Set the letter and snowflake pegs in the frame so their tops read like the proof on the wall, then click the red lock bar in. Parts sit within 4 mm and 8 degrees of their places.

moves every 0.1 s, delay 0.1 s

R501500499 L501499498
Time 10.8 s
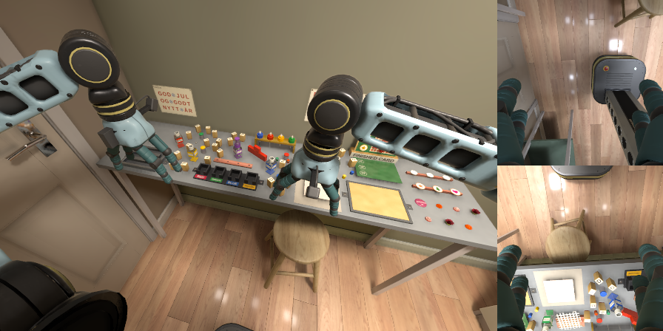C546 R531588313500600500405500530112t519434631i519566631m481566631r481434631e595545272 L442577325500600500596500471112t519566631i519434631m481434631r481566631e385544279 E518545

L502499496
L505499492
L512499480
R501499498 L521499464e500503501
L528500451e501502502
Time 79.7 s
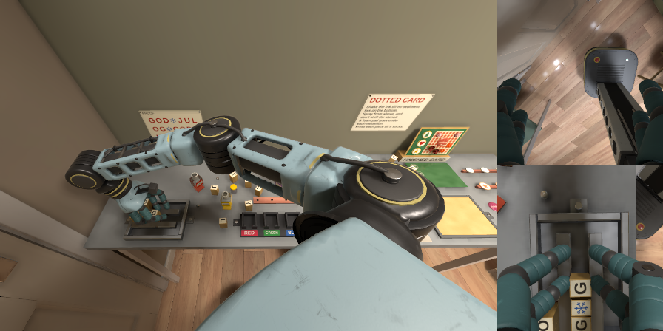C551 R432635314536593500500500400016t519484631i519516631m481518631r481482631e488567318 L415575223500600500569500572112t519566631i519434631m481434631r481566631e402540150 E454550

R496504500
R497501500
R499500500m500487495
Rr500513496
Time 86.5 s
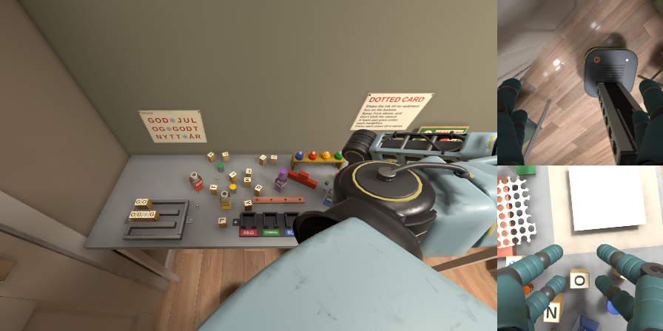C551 R593633331544590497493500400032t519476631i519524631m481524631r481476631e606541282 L414575223500600500569500572112t519566631i519434631m481434631r481566631e402540151 E454550

hold
hold
R500501499
hold
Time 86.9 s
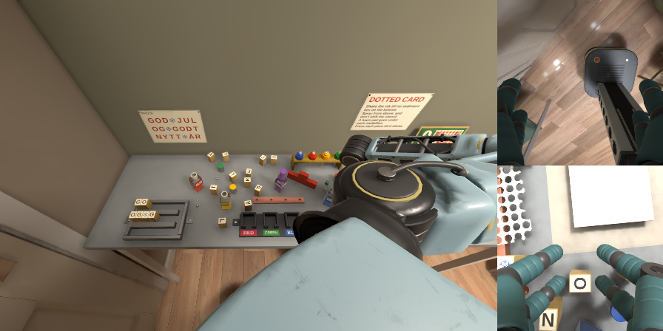C551 R593637331544590497493500400032t519476631i519524631m481524631r481476631e606542284 L414575223500600500569500572112t519566631i519434631m481434631r481566631e401540150 E454550

hold
Rt500505500i500495500m500495500r500505500
hold
Rt500505500i500495500r500505500
Rt500501500i500499500m500499500r500501500
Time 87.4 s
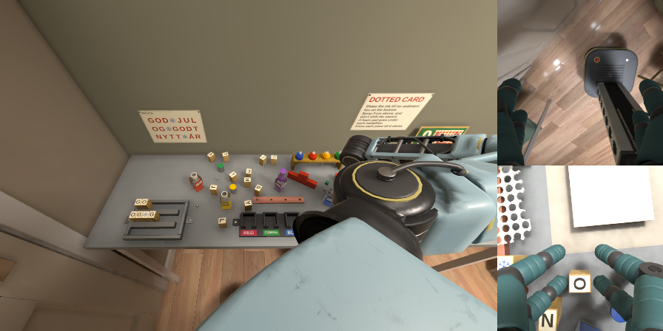C551 R593637331543590497493500400026t519479631i519521631m481521631r481479631e606542284 L414575223500600500569500572112t519566631i519434631m481434631r481566631e401540151 E454550

Rt500504498i500494498m500494498r500506498
Rt500507498i500490497m500490497r500510497
hold
Rt500504499
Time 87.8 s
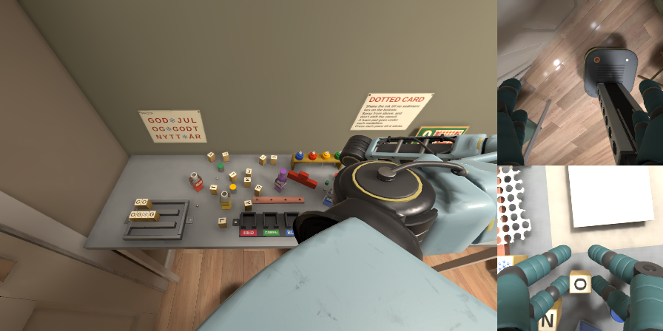C551 R593637331543590497493500400012t519485630i519514629m481518630r481482631e606542284 L414575223500600500569500572112t519566631i519434631m481434631r481566631e401540151 E454550

R500497500
R500492499t500496502i500506503m500499501r500501501
R500481499i500507503m500498501e501496487
R500465499e500492480
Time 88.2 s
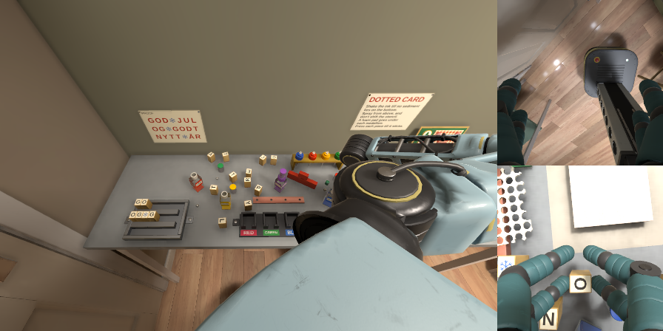C551 R593636331543590497493500400011t519486630i519512630m481519631r481482631e606542284 L414575223500600500569500572112t519566631i519434631m481434631r481566631e401540150 E454550

R493450500m500497500e500490476
R480441501r500503499e500491482
R461443502m500496499e500497500
R441454503500499500500r500504499e500505524
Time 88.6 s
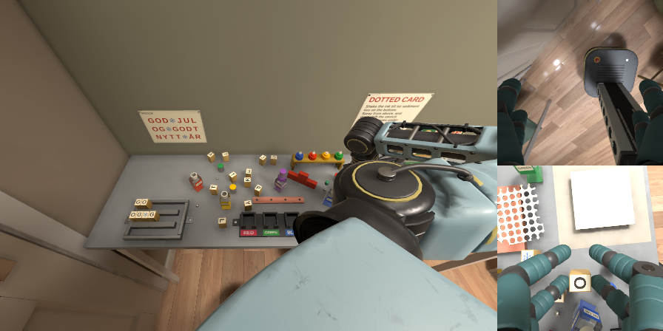C551 R589621332543590497493500400017t519484631i519517631m481519632r481481632e606539278 L414575223500600500569500572112t519566631i519434631m481434631r481566631e401540151 E454550

R426470504r500504499e497513551
R417484505500498501500e489518572
R414493505m500495498r500504498e479522585
R412498505499498501500r500505498
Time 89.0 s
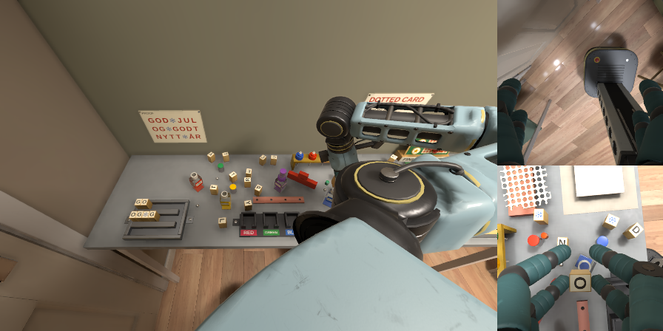C551 R567611333543590498494501400017t519484631i519517631m481518632r481482632e605542289 L414575223500600500569500572112t519566631i519434631m481434631r481566631e402540151 E454550

R412499504
R411500504499499501500m500495498
R411500503500499502500
R410500503r500506498
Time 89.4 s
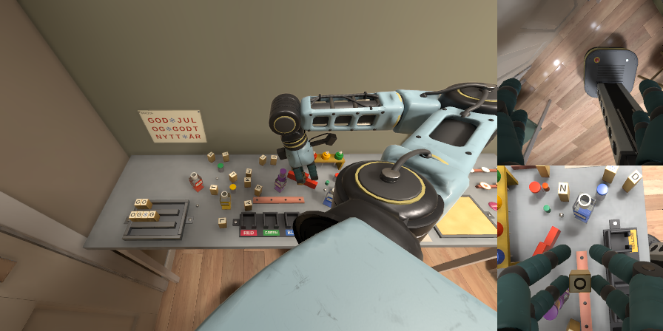C551 R540611334543590498496500400017t519484631i519517631m481518631r481482631e593549317 L414574223500600500569500572112t519566631i519434631m481434631r481566631e402540150 E454550

R411500499500498502500m500494498
R411499494500498502500e416515547
R412500487r500506498e413512536
R413499481500499502500r500507498e412499527
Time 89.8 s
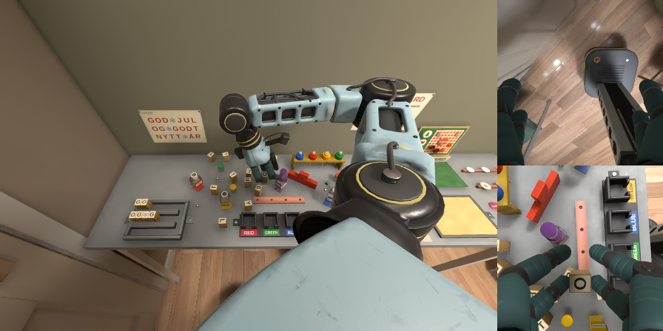C551 R512611334542591498497499400017t519484631i519517631m481518631r481482631e569556337 L414574223500600500569500572112t519566631i519434631m481434631r481566631e402540150 E454550

R414500477500499502500e411486518
R414499476501499502500m500493498e410476508 Le500499500
R415500476501498502500e409477498
R415500476e412485489
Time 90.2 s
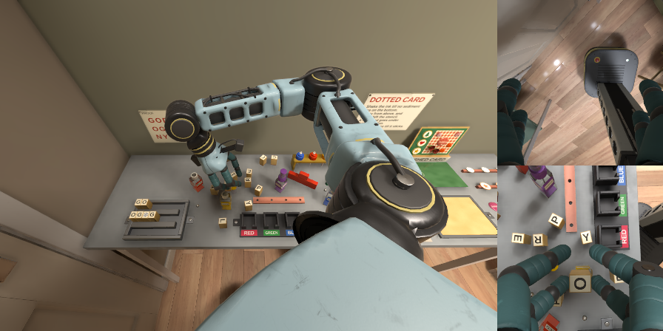C551 R485611328541591499499499400017t519484631i519517631m481518631r481482631e541554344 L415575223500600500569500572112t519566631i519434631m481434631r481566631e402540150 E454550

R415508476501499503500r500508498
R415520476501499503500
R416536476500499503500m500492498
R420549476500498503500
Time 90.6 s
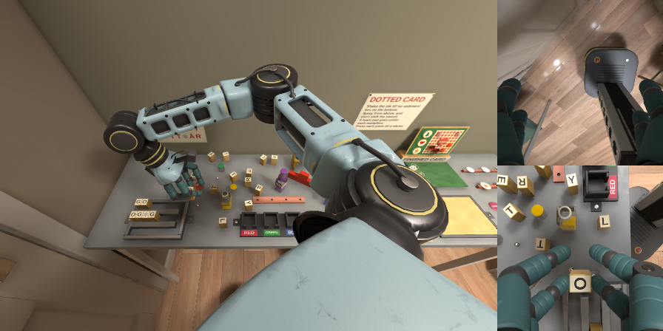C551 R459614321541591500500500400017t519484631i519517631m481518631r481482631e514551339 L415574223500600500569500572112t519566631i519434631m481434631r481566631e402540150 E454550

R433550479
R452540484
R472526491r500509498
R487513496m500491497r500509497
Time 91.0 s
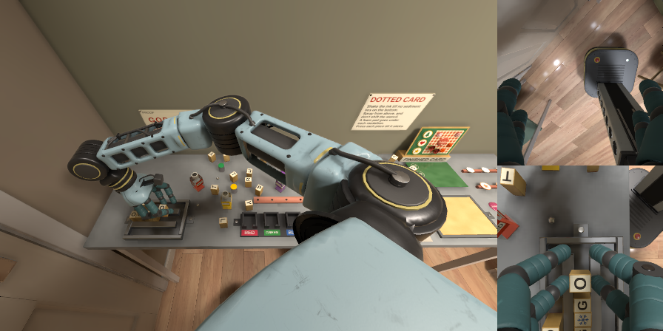C551 R438628315540592499501499400017t519484631i519517631m481518631r481482631e493560325 L415574223500600500569500572112t519566631i519434631m481434631r481566631e403540150 E454550

hold
hold
hold
hold
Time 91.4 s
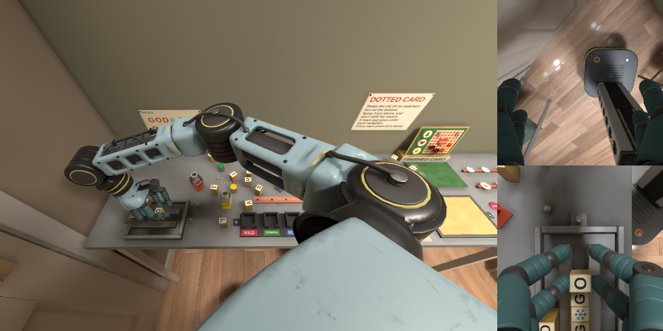C551 R436630314539592500502500400017t519484631i519517631m481518631r481483631e489562321 L415574223500600500569500572112t519566631i519434631m481434631r481566631e402540150 E454550

Rm500490497r500509497
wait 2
R502500500
R502502500
R502506500m500490496r500510496
R502510501m500489496
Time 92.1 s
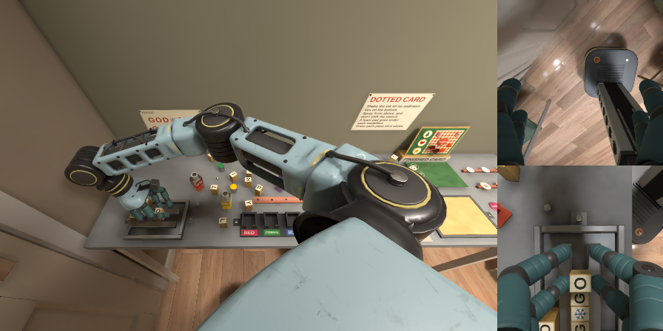C551 R436631314538592500502500400017t519484631i519517631m481518631r481483631e489562321 L415574223500600500569500572112t519566631i519434631m481434631r481566631e402540150 E454550

R501512501
R500512500
R498510500
R496507499
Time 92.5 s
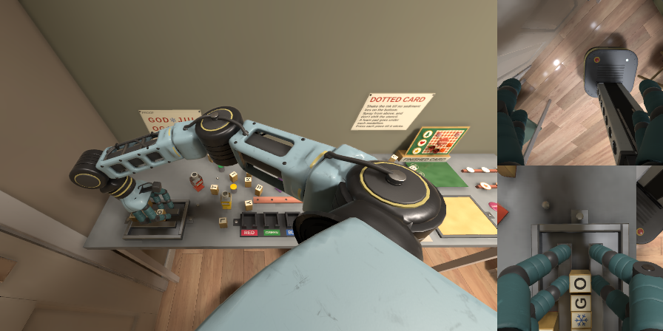C551 R436634314538592500501500400017t519484631i519517631m481518631r481482631e489564320 L415574223500600500569500572112t519566631i519434631m481434631r481566631e402540150 E454550

R496503500m500489496
R497501500
Rr500511496
hold
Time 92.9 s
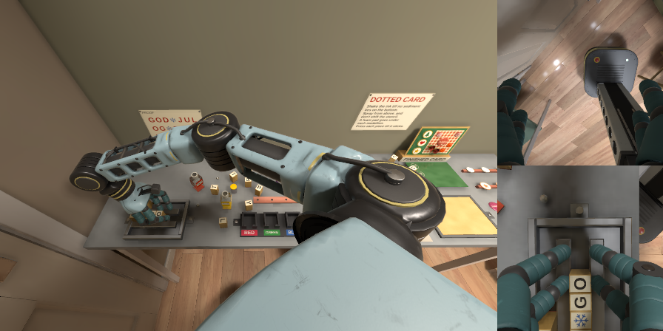C551 R434636314539592500501500400017t519484631i519517631m481517631r481482631e487565318 L415574223500600500569500572112t519566631i519434631m481434631r481566631e403540150 E454550

hold
Rm500488496
hold
Rt500496500i500503500m500491497r500508497
Rt500492500i500507500m500496497r500503497
Rt500493500m500498497r500502497
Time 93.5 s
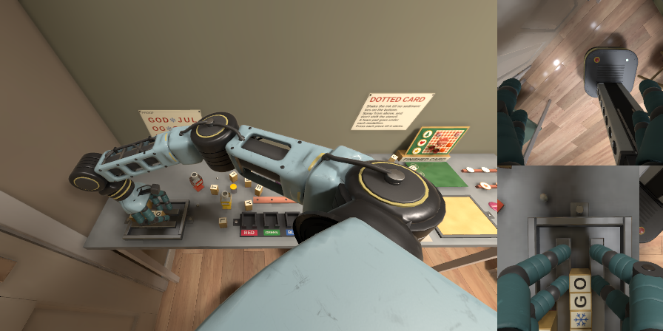C551 R434636314538592500502500400018t519483631i519517631m481517631r481482631e487565318 L415574223500600500569500572112t519566631i519434631m481434631r481566631e402540150 E454550

Rm500499497r500502497
Rm500500498r500501498
Rm500500499r500500499
Rm500501500r500499500
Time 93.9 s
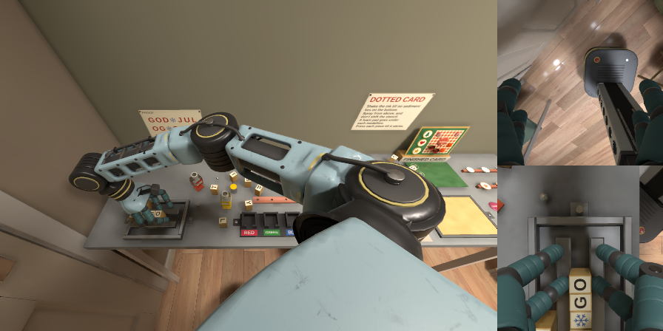C551 R434636314538592500502500400031t519476631i519523631m481519629r481481629e487565318 L415574223500600500569500572112t519566631i519434631m481434631r481566631e402540150 E454550

Rm500502501r500498501
Rm500502501r500498501
R502498500m500504502r500497502
Rr500497502
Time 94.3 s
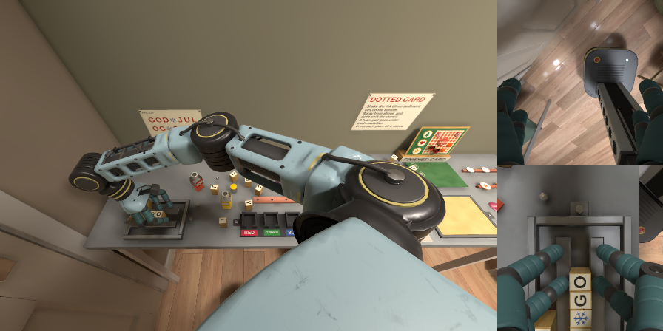C551 R434636314538592500502500400032t519476631i519524631m481520630r481480629e487565318 L415574223500600500569500572112t519566631i519434631m481434631r481566631e403540150 E454550

hold
R502498500
R504494499500502500500r500499500e500494502
R508490499500503500500
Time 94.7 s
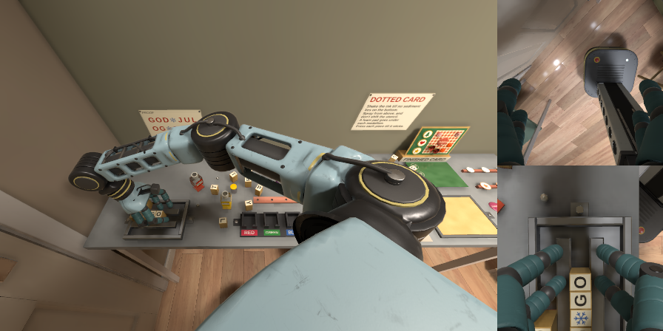C551 R434636314538592500502500400032t519476631i519524631m481523631r481477631e487565318 L415574223500600500569500572112t519566631i519434631m481434631r481566631e402540150 E454550

R524481497500511499500
R544475495500519498500
R564476493499529497500
R578483492499535497500e570492549
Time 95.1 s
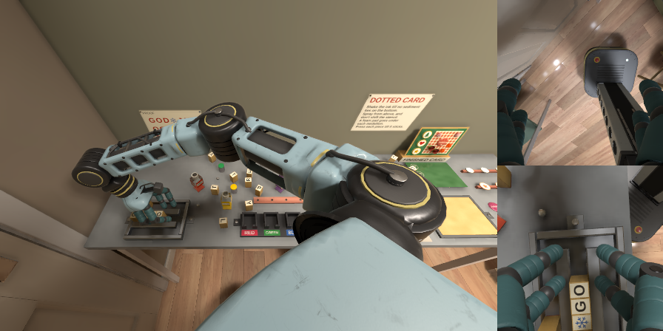C551 R440632313539592497492500400032t519476631i519524631m481523631r481476631e493562325 L415575223500600500569500572112t519566631i519434631m481434631r481566631e403540150 E454550

R586491491498539496500
R588495490497541496500
R589497490497542495500
R589498490496542495500
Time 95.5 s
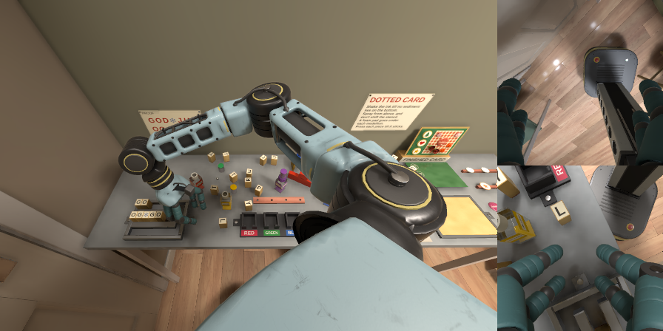C551 R464627311536591482455500411032t519476631i519524631m481523631r481476631e516560339 L415575223500600500569500572112t519566631i519434631m481434631r481566631e402540150 E454550

R589499490496541495500
R588499491496541496500
R588499491496541497500
R588499491495542497500
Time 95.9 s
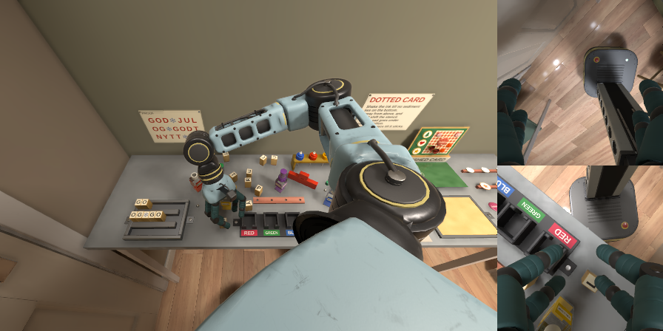C551 R491627308527589464421499439032t519476631i519524631m481523631r481476631e549560342 L415575223500600500569500572112t519566631i519434631m481434631r481566631e402540150 E454550

R588499491495541497500
R587499492495541498500e603475420
R587500492495541498500e590471402
R586500492495541499500e572470391
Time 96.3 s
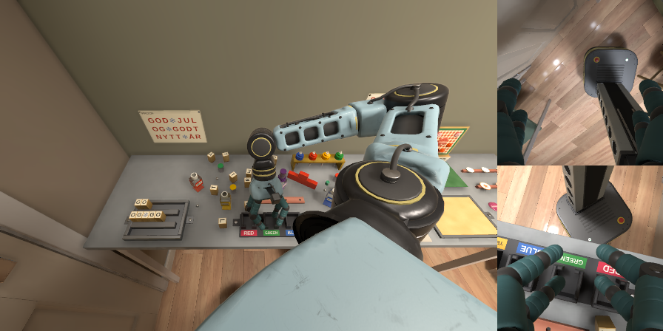C551 R517627306509587451402499480032t519476631i519524631m481523631r481476631e584554326 L414575223500600500569500572112t519566631i519434631m481434631r481566631e402540150 E454550

R587500492495541499500e552468386
R587499493496541500500
R588499493496541500500e513460404
R588500494496541501500e498452429
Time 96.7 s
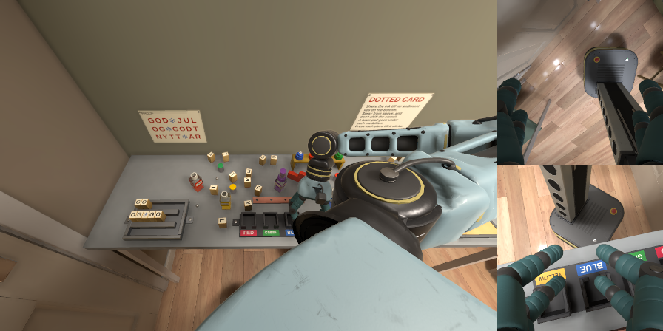C551 R543627304486584448403499525032t519476631i519524631m481523631r481476631e604544292 L414575223500600500569500572112t519566631i519434631m481434631r481566631e401540151 E454550

R586502494496539501500e489449459
R583504496497537500500e486454483
R568506498499530499500e489468498
R548508499499521499500e493480508
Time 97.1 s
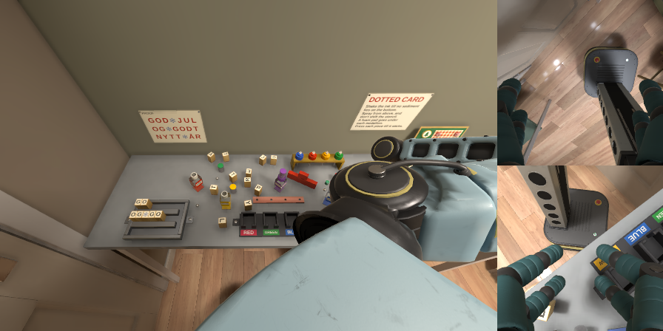C551 R569627303462581455423499564032t519476631i519524631m481523631r481476631e603530274 L414575223500600500569500572112t519566631i519434631m481434631r481566631e401540151 E454550

R527507499500511499500e496490509
Re498495508
hold
hold
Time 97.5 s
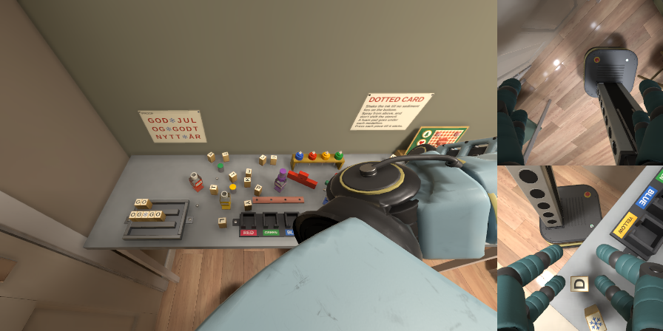C551 R581629303454581462436499577032t519476631i519524631m481523631r481476631e601525276 L414575223500600500569500572112t519566631i519434631m481434631r481566631e401540151 E454550

hold
R500502500
R500506500e500500508
R500513500e500502516
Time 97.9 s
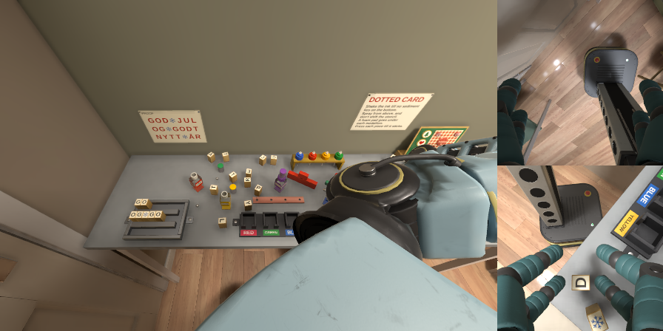C551 R582630303455581462436500577032t519476631i519524631m481523631r481476631e601525276 L414575223500600500569500572112t519566631i519434631m481434631r481566631e401540151 E454550

R500518500e501505518
R500518500e502507515
R500514500
R500508500
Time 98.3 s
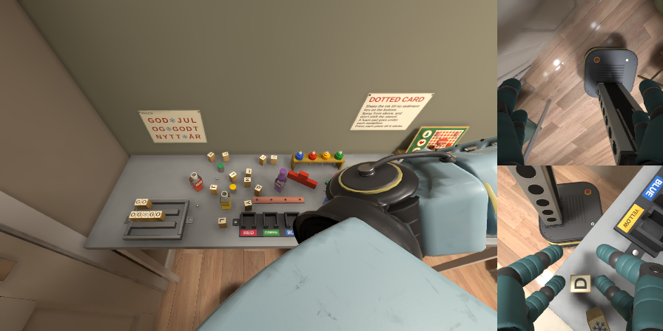C551 R582635302455581462436500577032t519476631i519524631m481523631r481476631e602527281 L414575223500600500569500572112t519566631i519434631m481434631r481566631e401540150 E454550

hold
hold
hold
Rt500506500i500494500m500495500r500505500
hold
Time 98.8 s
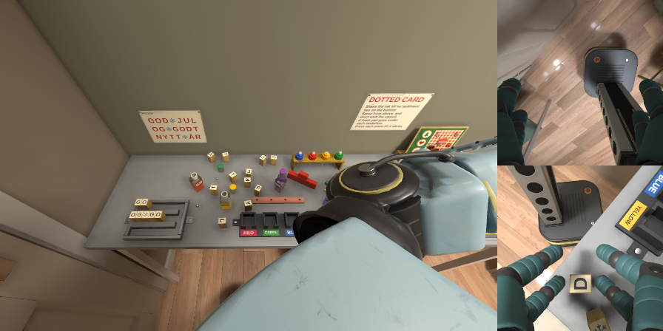C551 R582637303455581462436500577032t519476631i519524631m481523631r481476631e602528282 L414575223500600500569500572112t519566631i519434631m481434631r481566631e401540151 E454550

Rt500506500m500495500r500505500
Rt500502500m500498500r500502500
Rt500505498i500493498m500493498r500507498
Rt500506498i500490497m500490497r500510497
R500499499i500491497r500510497
